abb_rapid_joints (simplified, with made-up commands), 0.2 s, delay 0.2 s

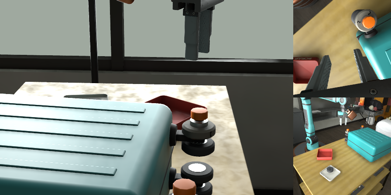R joints -7 -6 101 0 85 37, 593 64 251, 0 -1 -100, 50 86 0, 42. Camera 717 856 463, -4 -94 -35, -100 5 0
MoveAbsJ [-7.0,-6.0,100.6,-0.3,85.2,37.3], v10, fine, tool0;
g_MoveTo 41.5;

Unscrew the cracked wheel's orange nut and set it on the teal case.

MoveAbsJ [-14.4,-4.4,99.7,-0.2,84.4,61.3], v150, fine, tool0;
